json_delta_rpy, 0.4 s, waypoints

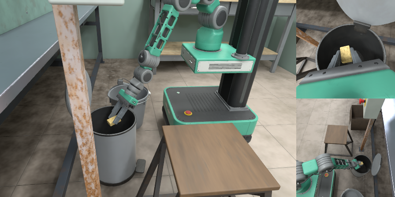R 593 289 346, 57 31 -76, 47 -88 0, 36. Camera 531 1130 945, -11 -86 -50, -99 11 3

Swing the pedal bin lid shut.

{"arm": {"position": {"x": -0.2, "y": -0.1, "z": 1.0}, "rotation": {"roll": 0.0, "pitch": 0.0, "yaw": 0.3}, "grip": 0.51}}
